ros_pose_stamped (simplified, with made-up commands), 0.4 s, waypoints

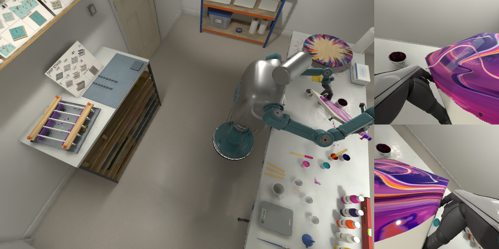R 582 -167 340, -39 2 -92, 92 -10 -39, 61, tips 16 -7 123, 15 96 126, 6 43 74. L 550 161 196, -32 -75 -58, -91 8 41, 73, tips 14 17 120, 16 -100 125, 6 -43 74. Base. Camera -312 -871 1430, -12 43 -89, 98 22 -3
right_pose: {position: {x: 0.5823, y: -0.1667, z: 0.3405}, orientation: {x: -0.728, y: -0.656, z: 0.140, w: 0.141}}
right_gripper: {position: 0.0613}
right_thumb: {thumb_x: 0.0155, thumb_y: -0.0066, thumb_z: 0.1229}
right_index: {index_x: 0.0154, index_y: 0.0965, index_z: 0.1255}
right_middle: {middle_x: 0.0059, middle_y: 0.0431, middle_z: 0.0744}
left_pose: {position: {x: 0.5503, y: 0.1615, z: 0.1961}, orientation: {x: 0.664, y: -0.592, z: 0.143, w: 0.434}}
left_gripper: {position: 0.0731}
left_thumb: {thumb_x: 0.0141, thumb_y: 0.0165, thumb_z: 0.1196}
left_index: {index_x: 0.0156, index_y: -0.0998, index_z: 0.1253}
left_middle: {middle_x: 0.0059, middle_y: -0.0433, middle_z: 0.0744}
base: {forward: 0.0000, left: 0.0000, turn_left: 0.000}

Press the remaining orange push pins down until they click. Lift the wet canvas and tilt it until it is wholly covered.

right_pose: {position: {x: 0.5802, y: -0.1618, z: 0.3395}, orientation: {x: -0.723, y: -0.661, z: 0.142, w: 0.142}}
right_gripper: {position: 0.0619}
right_thumb: {thumb_x: 0.0195, thumb_y: -0.0077, thumb_z: 0.1228}
right_index: {index_x: 0.0204, index_y: 0.0945, index_z: 0.1265}
right_middle: {middle_x: 0.0059, middle_y: 0.0432, middle_z: 0.0744}
left_pose: {position: {x: 0.5504, y: 0.1557, z: 0.2012}, orientation: {x: 0.658, y: -0.599, z: 0.147, w: 0.432}}
left_thumb: {thumb_x: 0.0182, thumb_y: 0.0175, thumb_z: 0.1191}
left_index: {index_x: 0.0196, index_y: -0.0988, index_z: 0.1253}
left_middle: {middle_x: 0.0059, middle_y: -0.0434, middle_z: 0.0744}
base: {forward: 0.0001, left: 0.0000, turn_left: 0.000}
